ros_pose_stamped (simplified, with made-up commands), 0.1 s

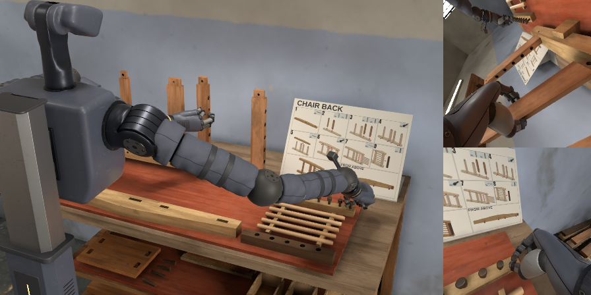R 581 -655 57, 35 32 -88, 71 -71 2, 3, tips 16 33 124, 16 58 126, 7 45 63, -10 42 56, -22 41 51. L 627 -108 251, 100 0 0, 0 100 0, 34, tips 15 -23 124, 23 -71 125, 6 -71 125, -10 -43 56, -22 -41 51. Base. Camera -985 -917 1000, 82 38 -43, 41 -91 -1
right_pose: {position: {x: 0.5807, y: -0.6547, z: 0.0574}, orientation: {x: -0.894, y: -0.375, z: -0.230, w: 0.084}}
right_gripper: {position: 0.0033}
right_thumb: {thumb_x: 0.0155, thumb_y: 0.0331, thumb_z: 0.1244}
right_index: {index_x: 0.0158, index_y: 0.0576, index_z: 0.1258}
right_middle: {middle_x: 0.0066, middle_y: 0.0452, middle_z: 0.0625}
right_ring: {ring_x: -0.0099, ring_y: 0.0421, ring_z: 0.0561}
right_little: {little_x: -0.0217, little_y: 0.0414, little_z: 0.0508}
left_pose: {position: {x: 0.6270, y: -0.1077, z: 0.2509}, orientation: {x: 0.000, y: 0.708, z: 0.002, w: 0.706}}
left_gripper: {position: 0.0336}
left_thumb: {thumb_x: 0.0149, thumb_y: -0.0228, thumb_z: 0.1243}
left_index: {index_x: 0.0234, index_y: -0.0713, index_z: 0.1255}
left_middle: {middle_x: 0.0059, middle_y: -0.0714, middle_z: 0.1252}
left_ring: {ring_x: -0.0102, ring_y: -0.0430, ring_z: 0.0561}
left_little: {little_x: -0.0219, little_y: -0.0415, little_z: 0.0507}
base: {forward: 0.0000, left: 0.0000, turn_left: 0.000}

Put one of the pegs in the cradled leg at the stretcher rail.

right_pose: {position: {x: 0.5806, y: -0.6546, z: 0.0575}, orientation: {x: -0.894, y: -0.375, z: -0.230, w: 0.084}}
right_gripper: {position: 0.0000}
right_thumb: {thumb_x: 0.0163, thumb_y: 0.0446, thumb_z: 0.1205}
right_index: {index_x: 0.0179, index_y: 0.0452, index_z: 0.1216}
right_middle: {middle_x: 0.0065, middle_y: 0.0453, middle_z: 0.0625}
right_ring: {ring_x: -0.0104, ring_y: 0.0416, ring_z: 0.0567}
right_little: {little_x: -0.0210, little_y: 0.0406, little_z: 0.0515}
left_pose: {position: {x: 0.6262, y: -0.1076, z: 0.2475}, orientation: {x: -0.002, y: 0.711, z: 0.005, w: 0.703}}
left_gripper: {position: 0.0189}
left_thumb: {thumb_x: 0.0188, thumb_y: -0.0602, thumb_z: 0.1098}
left_index: {index_x: 0.0213, index_y: -0.0512, index_z: 0.1195}
left_middle: {middle_x: 0.0053, middle_y: -0.0523, middle_z: 0.1181}
left_ring: {ring_x: -0.0106, ring_y: -0.0425, ring_z: 0.0557}
left_little: {little_x: -0.0215, little_y: -0.0415, little_z: 0.0506}
base: {forward: -0.0001, left: 0.0000, turn_left: 0.000}
